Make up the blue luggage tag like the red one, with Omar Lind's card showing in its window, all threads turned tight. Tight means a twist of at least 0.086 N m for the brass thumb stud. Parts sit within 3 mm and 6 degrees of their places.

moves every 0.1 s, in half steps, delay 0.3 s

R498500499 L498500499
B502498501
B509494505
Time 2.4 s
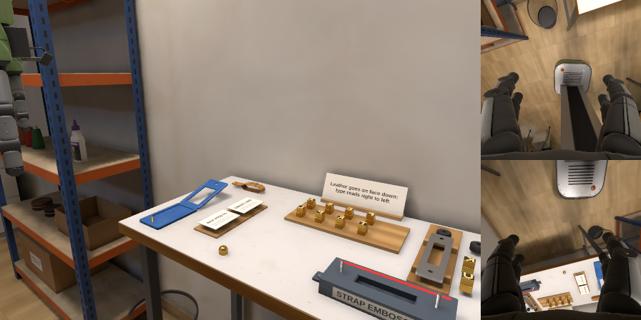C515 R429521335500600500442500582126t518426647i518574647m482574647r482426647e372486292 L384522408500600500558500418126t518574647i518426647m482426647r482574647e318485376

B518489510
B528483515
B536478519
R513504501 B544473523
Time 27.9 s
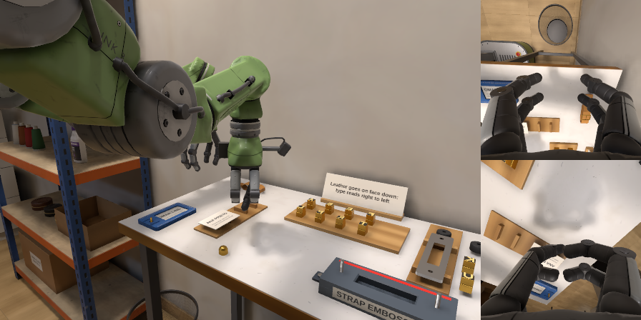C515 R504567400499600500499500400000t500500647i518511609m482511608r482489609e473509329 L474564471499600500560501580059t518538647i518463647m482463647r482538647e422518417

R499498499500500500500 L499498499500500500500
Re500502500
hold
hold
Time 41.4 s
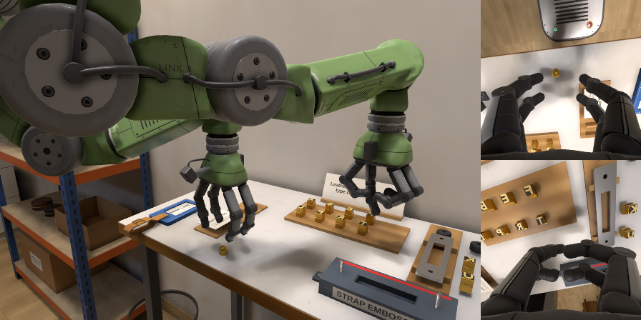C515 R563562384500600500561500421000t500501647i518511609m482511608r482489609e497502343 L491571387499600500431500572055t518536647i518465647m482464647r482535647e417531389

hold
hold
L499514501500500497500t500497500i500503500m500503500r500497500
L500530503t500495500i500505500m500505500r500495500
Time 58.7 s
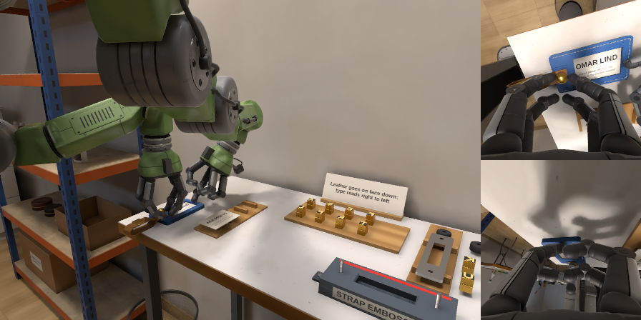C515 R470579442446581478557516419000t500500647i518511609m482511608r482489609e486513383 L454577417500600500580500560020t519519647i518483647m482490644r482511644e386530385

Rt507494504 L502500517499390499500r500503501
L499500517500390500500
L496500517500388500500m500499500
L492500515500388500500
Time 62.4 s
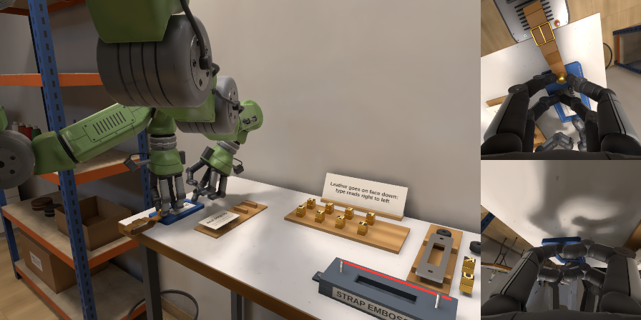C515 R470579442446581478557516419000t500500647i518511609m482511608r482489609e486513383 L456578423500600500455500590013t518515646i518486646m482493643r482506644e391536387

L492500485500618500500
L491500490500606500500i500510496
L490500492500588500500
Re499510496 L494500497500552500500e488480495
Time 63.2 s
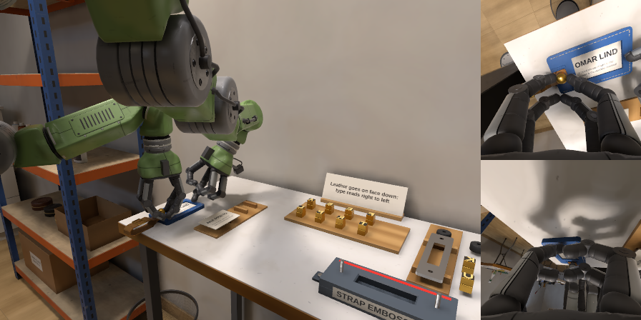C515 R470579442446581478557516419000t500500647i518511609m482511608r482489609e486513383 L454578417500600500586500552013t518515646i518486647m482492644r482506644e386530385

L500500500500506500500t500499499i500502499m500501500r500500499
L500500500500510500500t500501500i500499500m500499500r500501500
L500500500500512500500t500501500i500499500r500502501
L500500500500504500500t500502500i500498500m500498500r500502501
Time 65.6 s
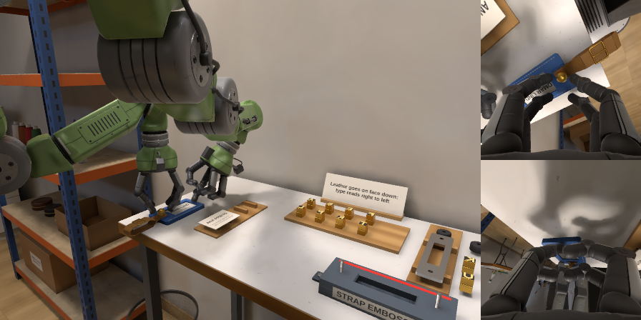C515 R470579442446581478557516419000t500501647i518511609m482511608r482489609e486513382 L450576425500600500409500459025t519520646i518479646m482480647r482520647e390538386

L495500494500452500500
hold
hold
hold
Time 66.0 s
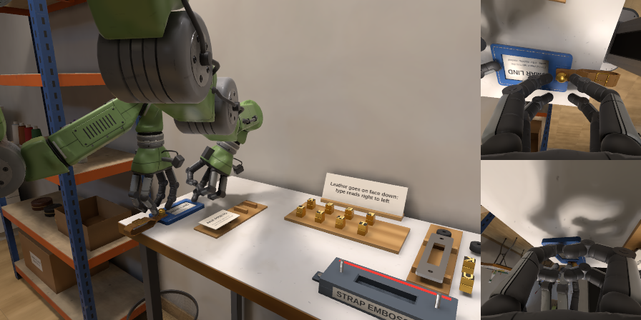C515 R470579442446581478557516419000t500500647i518511609m482511608r482489609e486513382 L448576423499600500452500412025t519520646i518479646m482480647r482520647e388540385

L501506499t500496500i500504500m500505500r500495500
L501510499499500499500
L500506500t500496500i500504500m500505500r500495500
L499502501500504500500t500497500i500504500m500503500r500497500
L501500504500534500500t500497499i500504499m500505498r500495498
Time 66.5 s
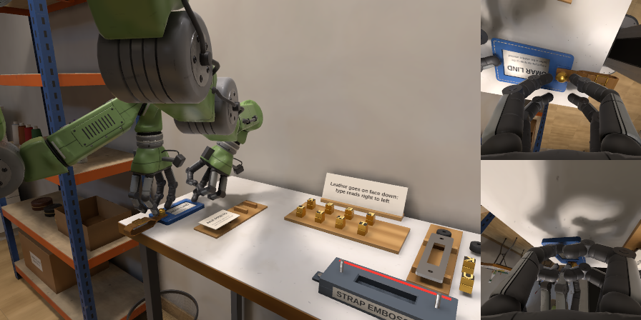C515 R470579442446581478557516419000t500500647i518511609m482511608r482489609e486513382 L448577423499600500455500411023t519519646i518480646m482481647r482519647e387540384

L508500509500568500500t500494498i500509497m500510496r500490496
L512500511500598500500t500490496i500515494m500515494r500485494
L515500511500614500500t500490496m500512495
L517500507500620500500t500489495i500515494m500509496r500491496
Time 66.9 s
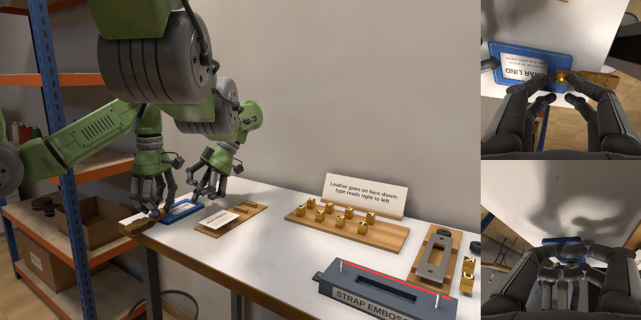C515 R470579442446581478557516419000t500500647i518511609m482511608r482489609e486513382 L448577423500600500447500415015t519516646i518484646m482486646r482514646e387540384

L518500505500622500500t500490496i500513495m500507497r500493497
L518500500500622500500t500491497i500512496m500506498r500495498
Rt507496504 L519500497500622500500i500511496m500505498
L517500492500622500500t499492497i500510496r500496498
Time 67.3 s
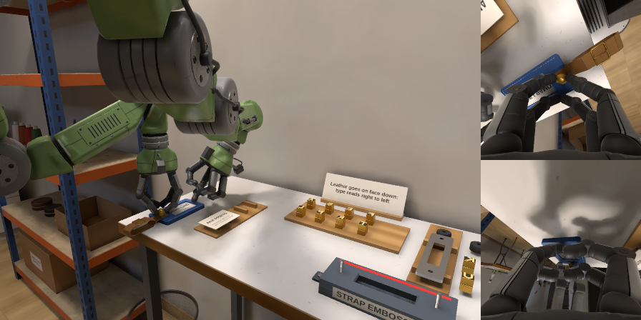C515 R470579442446581478557516419000t500500647i518511609m482511608r482489609e486513382 L451578425500600500403500477012t519515646i518486646m482494643r482506643e390539386

L515500489500622500500t499493498i500509497m500503499r500497499
L512500486500622500500t499494498i500507498m500502500r500498500
L508500485499622499500t500494498i500506498m500501500r500499500
L504500483499622499500t500495498i500505498m500499500r500501500
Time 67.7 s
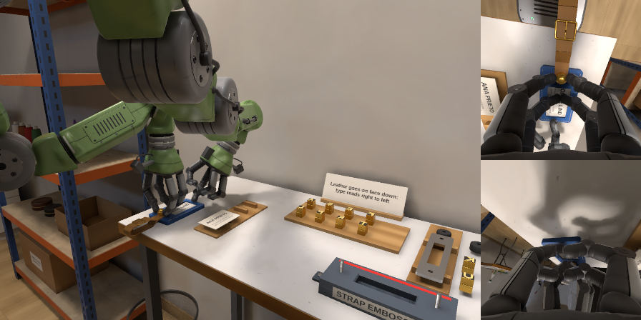C515 R470579442446581478557516419000t500500647i518511609m482511608r482489609e486513382 L454578425499600500415499552013t519515646i518486646m482494644r482506644e392537387

L501500483500622500500t500496499i500504499r500502501
L498500483500620500500t500498499i500503499m500498501r500503501
L494500484500618500500m500498501
L491500487499606499500i500503499m500497501
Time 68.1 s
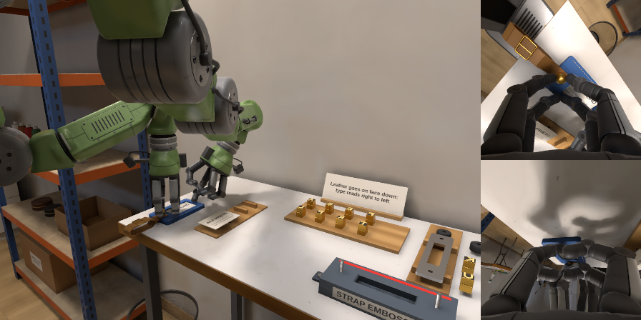C515 R470579442446581478557516419000t500500647i518511609m482511608r482489609e486513382 L456578421500600500498500600014t519515646i518485646m482493644r482507644e390534387

L491500490499588499500m500499500
L495500494500552500500t500496499i500506498m500501499r500498499
L499500499500520500500t500494498i500508497m500504498r500496498
hold
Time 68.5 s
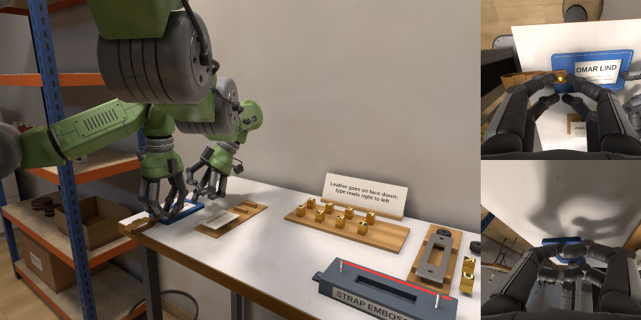C515 R470579442446581478557516419000t500500647i518511609m482511608r482489609e486513382 L455577418500600500573500568015t519515646i518484647m482491645r482510645e387532385

Lt499497499i500505498m500500501r500501500
Lm500499501
Lr500501501
L501500499t500497499
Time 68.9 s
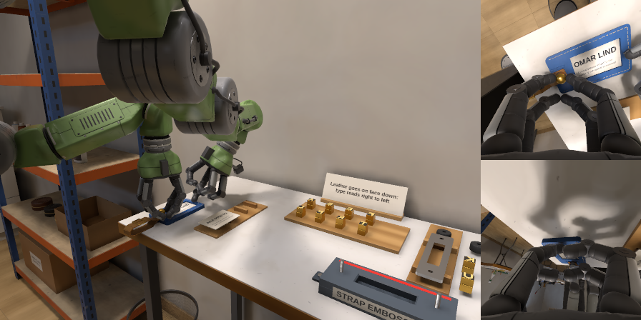C515 R470579442446581478557516419000t500500647i518511609m482511608r482489609e486513382 L454577417500600500587500549014t519515646i518485646m482493644r482507644e386531385

hold
hold
L501500499500506500500t500498499i500504499
L500500497500512500500t500499500i500501500
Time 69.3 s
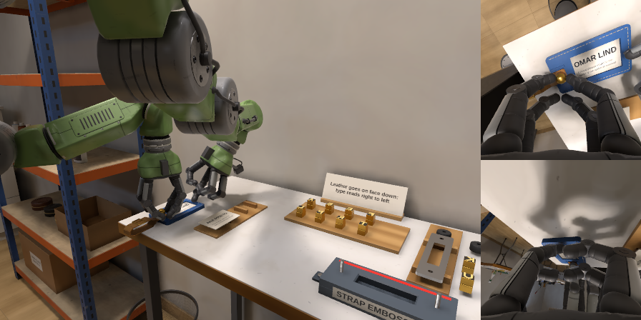C515 R470579442446581478557516419000t500500647i518511609m482511608r482489609e486513382 L454577417500600500587500549014t518515647i518485646m482492645r482509645e386531385

L499500499500512500500t500501500i500499500r500501500
L500500500500504500500t500501500i500499500m500498500r500502500
L504498502500474500500t500502500i500498500m500497500r500503500
L508496506500440500500t500503500i500498500m500496500r500503500
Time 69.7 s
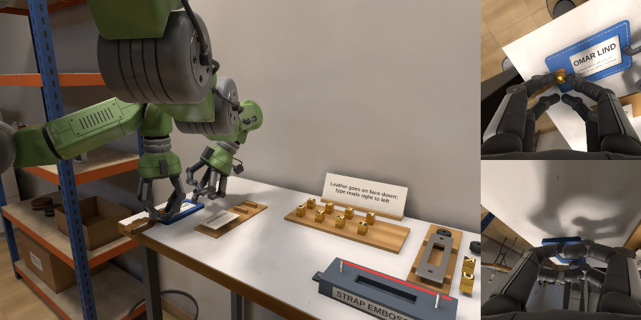C515 R470579442446581478557516419000t500500647i518511609m482511608r482489609e486513382 L454577417500600500590500544016t519515647i518484647m482492645r482509645e386531385

L509496510500412500500t500504500i500496500m500493501r500507501
L512496513500396500500i500497500m500492501r500508501
L508498515500390500500m500493501r500507501
L505500517500390500500m500495501
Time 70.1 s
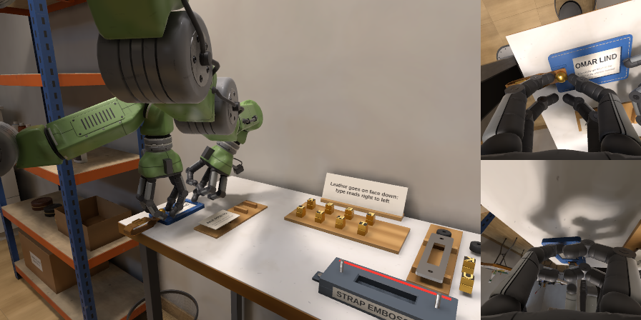C515 R470579442446582478557516419000t500500647i518511609m482511608r482489609e486513382 L455577417501600500574499567021t519518647i518482647m482488645r482512645e387531385

L502500517499390501500r500502501
L499500517499388501500
L495500515500388500500r500501500
L492500515500390500500
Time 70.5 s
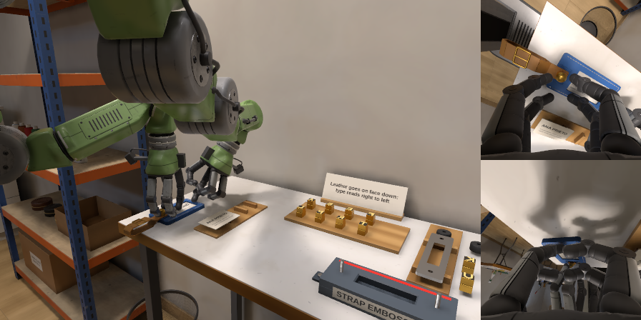C515 R470579442446581478557516419000t500500647i518511609m482511608r482489609e486513382 L456576420500600501514499599025t519521647i518479647m482481646r482519646e390534387

L489500512500390500500
L487502509500388500500
L485500508500388500500
L483500505500390500500
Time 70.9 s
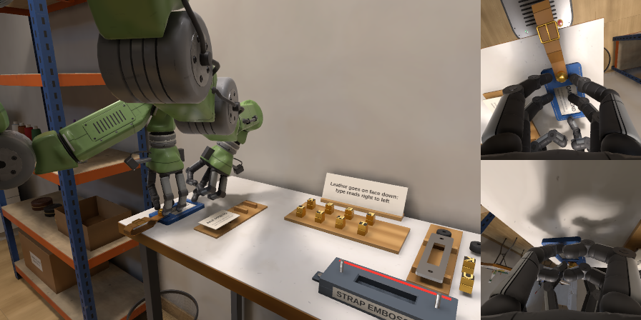C515 R470579442446581478557516419000t500500647i518511609m482511608r482489609e486513382 L455576424500600500430500572025t519521647i518479647m482480646r482520646e392536387

L483500502500390500500
L483502496500388500500
L486500494500388500500
L486500491500392500500
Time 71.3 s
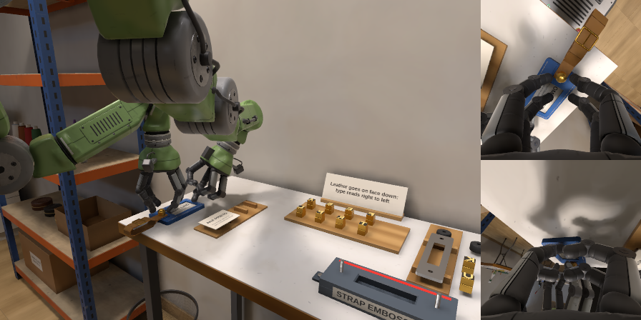C515 R470579442446581478557516419000t500500647i518511609m482511608r482489609e486513382 L452576425500600500400500499025t519521647i518479647m482480646r482520646e391538386

L489500491500404500500
L492502491500420500500
L497500494500452500500
hold
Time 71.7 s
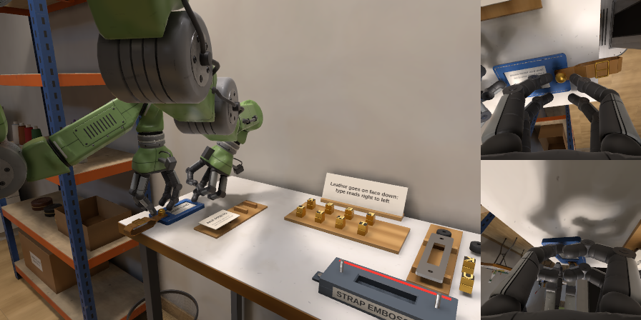C515 R470579442446581478557516419000t500500647i518511609m482511608r482489609e486513382 L449576424500600501431501428025t519521647i518479647m482480646r482520646e388540385

hold
L500502500
hold
hold
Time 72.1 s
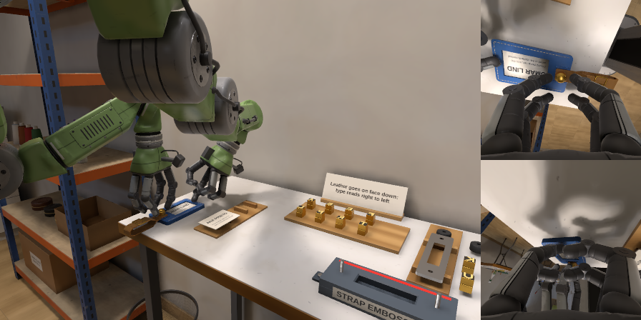C515 R470579442446581478557516419000t500500647i518511609m482511608r482489609e486513382 L448576423500600501455501411025t519521647i518479647m482480646r482520646e387540384

L500502503499500499500t500497500i500503500m500503500r500498500
L500506503t500495500i500505500m500505500r500496500
Lt500495500i500505500
L500502500499506501500t500496500i500505500m500504500r500496500
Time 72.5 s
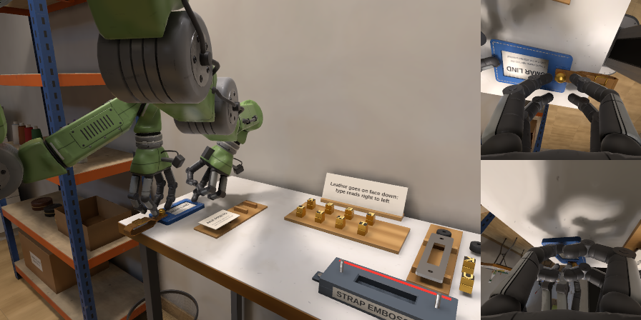C515 R470579442446581478557516419000t500500647i518511609m482511608r482489609e486513382 L448577423500600500454501411025t519520647i518479647m482480646r482520646e387540384

L503500506499534501500t500498499i500503499m500502499r500498499
L507500510500568500500t500495498i500508497m500507498r500494498
L511500512500596500500t500492496i500512495m500510496r500490496
L515500511500612500500t500490496i500513495m500511496r500490496
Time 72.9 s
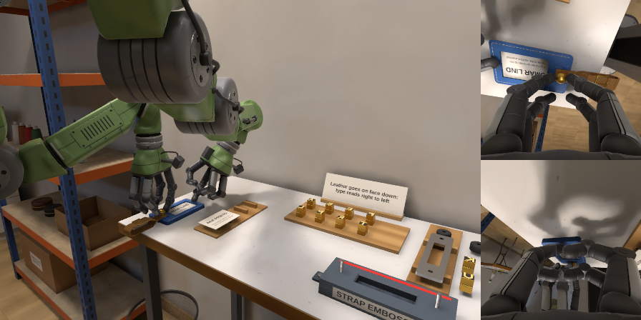C515 R470579442446581478557516419000t500500647i518511609m482511608r482489609e486513382 L448577423500600499451500413016t519515647i518484647m482485646r482516646e387541384

L517500507500620500500t500490496i500514494m500509496r500491496
L518500502500622500500t500490496
L520500498500622500500t500489496i500516494m500506497r500493498
L517500495500622500500i500515494r500494498
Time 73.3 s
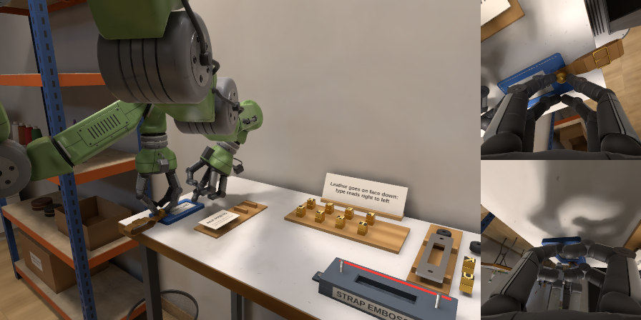C515 R470579442446581478557516419000t500500647i518511609m482511608r482489609e486513382 L450577425500600499406500467013t519515646i518486646m482494643r482508643e390540386

L516500491500622500500m500505498r500495498
L513500488500622500500t499491497i500513495m500504499r500496499
L511500485499622499500t499492497i500511495m500502499r500498499
L507500483499622499500t500493497i500510496m500501499r500499500
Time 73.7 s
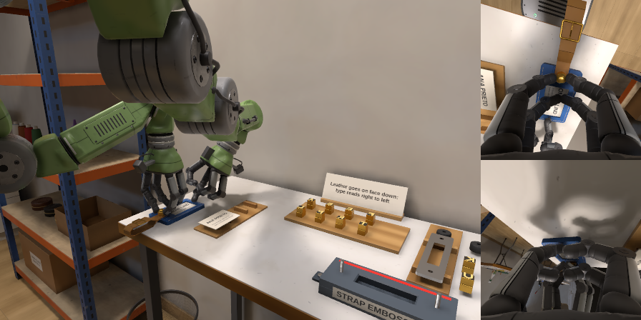C515 R470579442446581478557516419000t500500647i518511609m482511608r482489609e486513382 L454577425499600500415499552012t519514646i518486646m482495643r482507643e392538387

L504500483500622500500t500494498i500508497m500499500r500501500
L500500482500622500500t500495498i500507498r500502501
L495500483500622500500m500499501
L492500483500620500500i500508497
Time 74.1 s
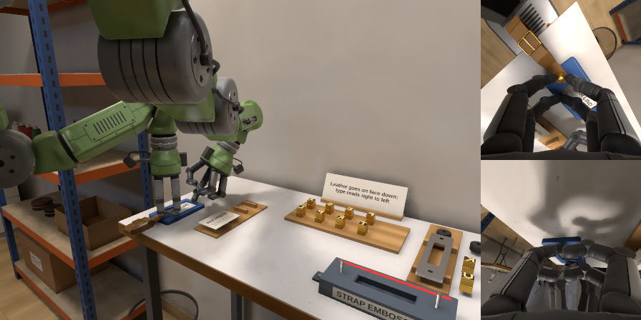C515 R470579442446581478557516419000t500500647i518511609m482511608r482489609e486513382 L456577422499600500476500597013t518514646i518485646m482494643r482507643e391536387

L491500487500606500500t500494498m500501500
L491500490499588499500
L493498495500552500500
L499500499500518500500t500495498i500507498m500499500
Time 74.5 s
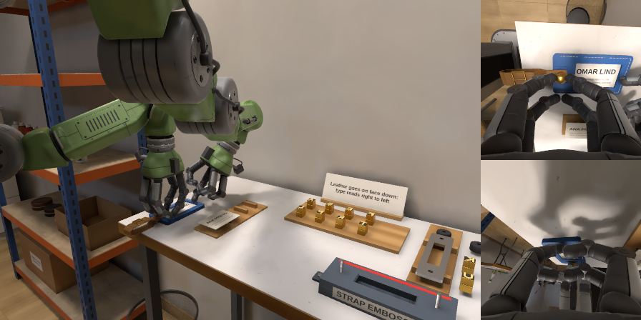C515 R470579442446581478557516419000t500500647i518511609m482511608r482489609e486513383 L455577418499600501568500573013t519514646i518485646m482492644r482509644e388533386

L500500500500502500500t500496499i500505499m500498501r500502501
Lm500497501r500503501
L500500500500500500500t500497499i500504499r500502501
L500500500500506500500t500499500i500501500m500501500r500499500
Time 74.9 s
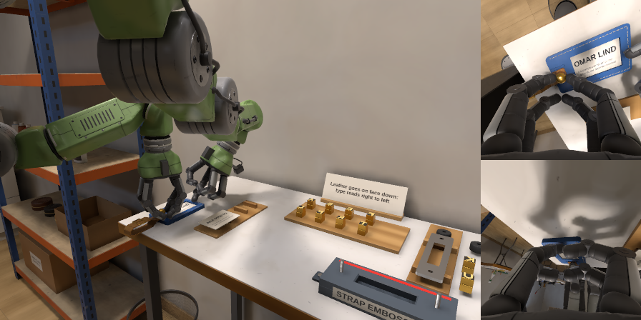C515 R470579442446581478557516419000t500500647i518511609m482511608r482489609e486513383 L454577417500600501587500548013t519515647i518485646m482493644r482509644e386532385

L499500499500510500500t500500499i500500499m500501499
L497500500500512500500t500501499i500499499m500500499r500500499
L500500500500504500500t500502500i500498500m500498500r500502500
L504498502500474500500t500502500i500497500m500497500r500503500
L508498506500440500500t500504500i500495500m500493501r500506500
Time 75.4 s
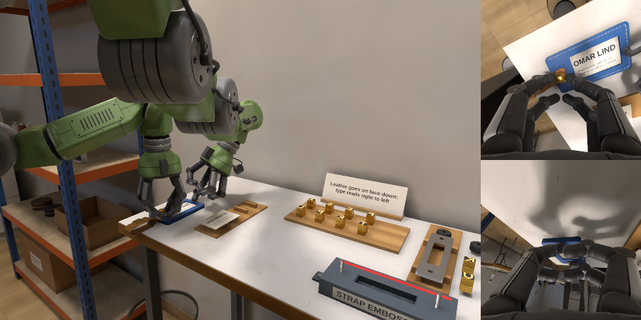C515 R470579442446581478557516419000t500500647i518511609m482511608r482489609e486513382 L454577417500600501589500545015t519515647i518484647m482492644r482510645e386531385

L511498512500412500500i500497500m500492502r500507501
L512496513500396500500m500492502r500506502
L508498515500390500500r500505501
L505500517500390500500m500496501r500503501
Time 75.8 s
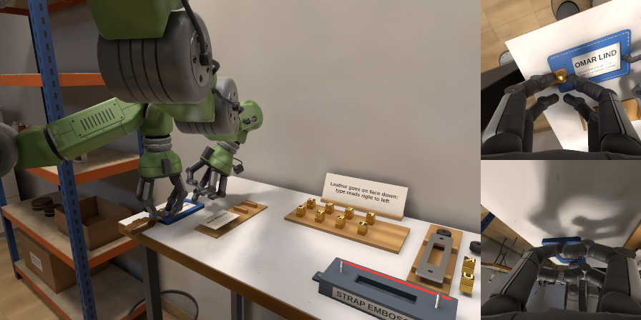C515 R470579442446582478557516419000t500500647i518511609m482511608r482489609e486513382 L454577417500600501580500560021t519518647i518481646m482489644r482513645e387532385

L502500517501390499500
L499500517501388499500
L495500515499388499500
L492500515499388499500
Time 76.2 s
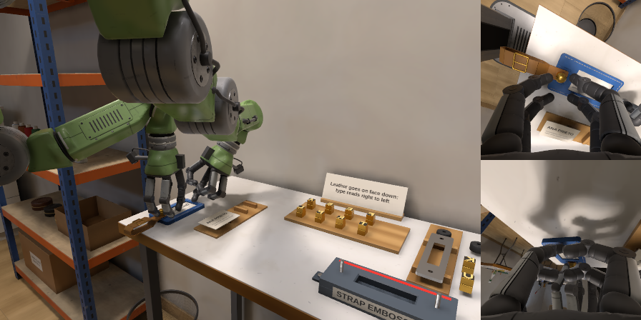C515 R470579442446582478557516419000t500500647i518511609m482511608r482489609e486513382 L456577420500600501515499599025t519520646i518480646m482481646r482520646e390535387

L489500512500388500500
L487500509500390500500
L485500508500390500500
L483500505500388500500
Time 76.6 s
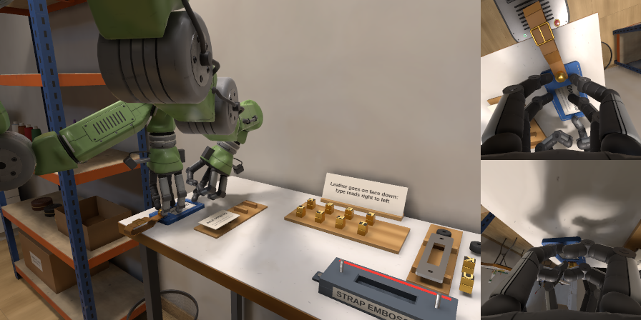C515 R470579442446581478557516419000t500500647i518511609m482511608r482489609e486513382 L455576424500600501438500578025t519520646i518480646m482480647r482520646e392537387

L483500502500388500500
L482502498500390500500
L485500492500390500500
L486500491500392500500
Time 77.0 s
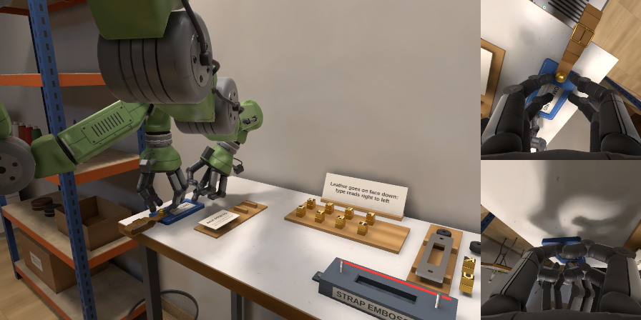C515 R470579442446581478557516419000t500500647i518511609m482511608r482489609e486513382 L452576425500600501400500508025t519520646i518480646m482480647r482520646e391539387

L489500491500402500500
Rt508497504 L492500491500420500500
L497500494500452500500
L500502497
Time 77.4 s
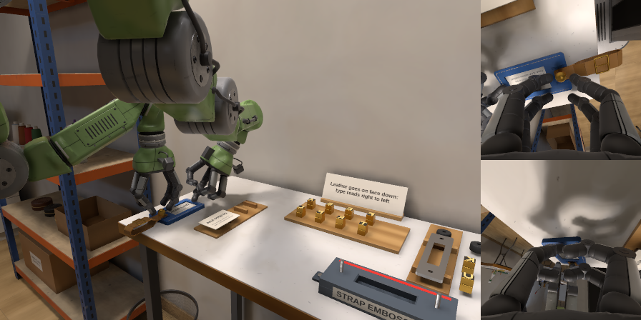C515 R470579442446581478557516419000t500500647i518511609m482511608r482489609e486513382 L449576424500600501425500434025t519520646i518480646m482480647r482520646e388540385

Rt507496504 L500502500500498500500
hold
hold
L500502500t500497500i500502500m500503500r500498500
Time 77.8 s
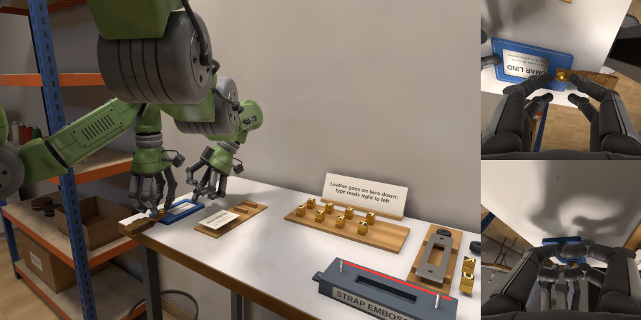C515 R469579442446581478557516419000t501500647i518511609m482511608r482489609e486513382 L448576423500600501455500411025t519520646i518480646m482480647r482520646e387541384

L501506499t500495500i500504500m500505500r500495500
L503504500499500499500i500504500m500505500
L501502501499506499500t500496500i500505500m500504500r500496500
L503500506500532500500t500497499i500504499m500505499r500496499
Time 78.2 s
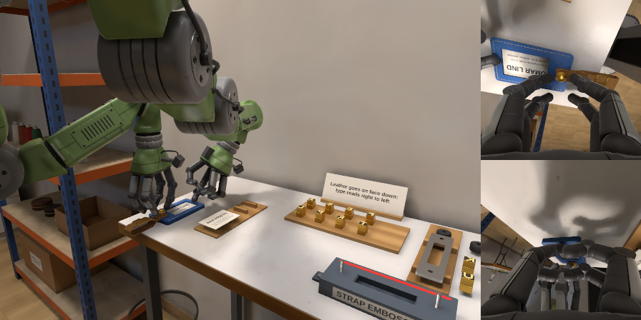C515 R470579442446581478557516419000t500500647i518511609m482511608r482489609e486513382 L448577423500600501455500411024t519520646i518480646m482480647r482520646e387541384

L507500507500564500500t500493497i500509496m500509496r500491496
L511500509500592500500t500490496i500515494m500514494r500486494
L514500509500608500500t499490496r500488495
L517500507500614500500t499489496i500515494m500508497r500492497
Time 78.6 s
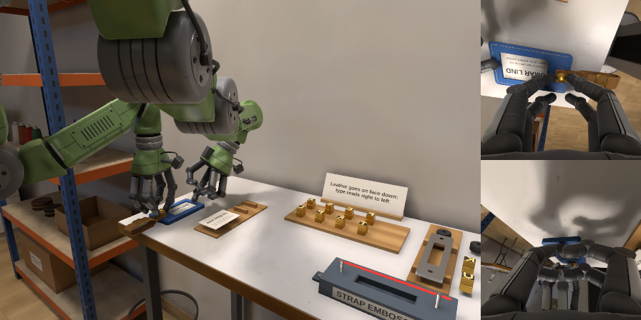C515 R470579442446581478557516419000t500500647i518511609m482511608r482489609e486513382 L448577423500600500451500413015t519515647i518484647m482485647r482515646e387541384

L518500502500614500500
Rt506496504 L520500498501614501500
L520500495501616501500t500490496i500513495m500506498r500495498
L519500494500616500500t500491496i500510496m500504498r500496498
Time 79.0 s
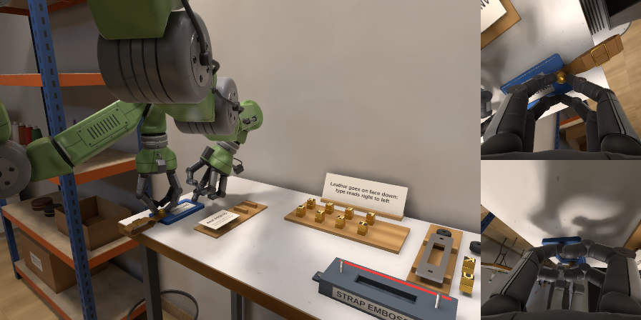C515 R470579442446581478557516419000t500500647i518511609m482511608r482489609e486513382 L451577425500600500404500473012t518514646i518486646m482494643r482506643e390540386

L516502494500614500500t500491497i500508497m500503499r500497499
L513502491500602500500t499492497i500507498m500502499r500498499
L510502491500582500500
L506502495499548499500
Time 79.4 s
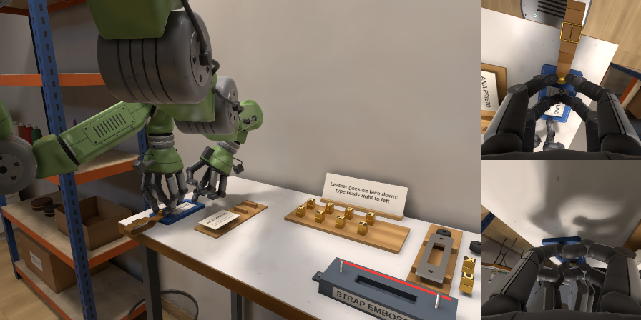C515 R470579442446582478557516419000t500500647i518511609m482511608r482489609e486513383 L454577424500600500410500544011t519515646i518487645m482494643r482506643e392538387

Rt506495504 L503502497499518499500r500498499
hold
L500502500500500500500
hold
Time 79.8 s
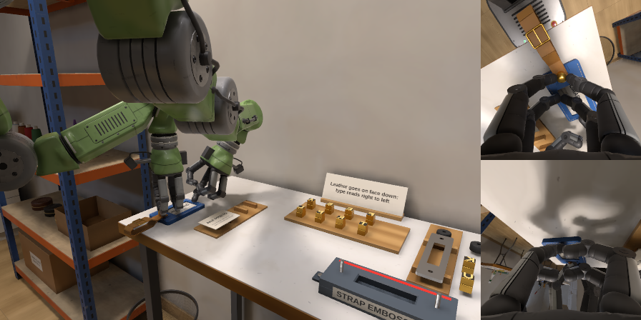C515 R470579442446582478557516419000t500501647i518511609m482511608r482489609e486513383 L456577423500600500459500591012t519515646i518487645m482494643r482507643e392537388

hold
L500502497500504500500t500495498i500506498m500501499r500499499
L500502497500510500500t500498500i500502500m500501500r500499500
L500502497500512500500t500501500i500499500m500499500r500501500
L501502499500504500500t500501500i500499500m500499500r500501500
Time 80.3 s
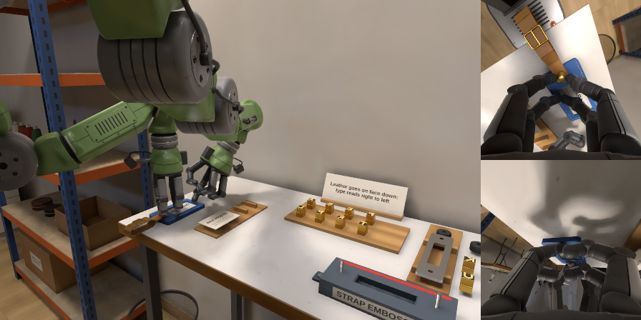C515 R470579442446582478557516419000t500500647i518511609m482511608r482489609e486513383 L456577423500600500461500592012t519515646i518486646m482494643r482507643e392537388

L500502503500480500500t500502500i500498500m500498500r500502500
Rt506495503 L495500507500452500500i500497500m500497500r500503500
L492498510500428500500t500503499i500496500m500496500r500504500
L492498512501416499500i500498500
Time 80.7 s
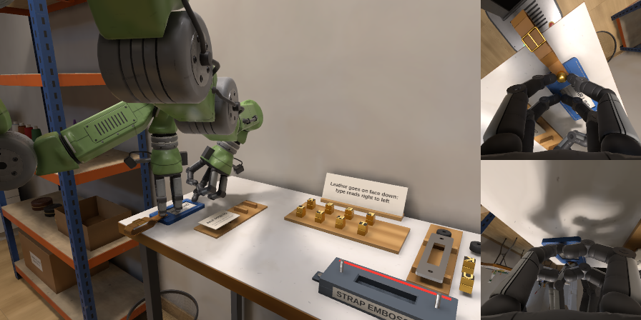C515 R470579442446582478557516419000t500500647i518511609m482511608r482489609e486513383 L457577422500600500468500595015t519516647i518485646m482493644r482508643e392537388

L491500511500412500500t500502500i500498500m500494501r500505501
L490500509500414500500i500498500m500493502r500506502
L488500505501422501500m500493502r500506502
Rt506496504 L491500502501436501500m500495502r500505502
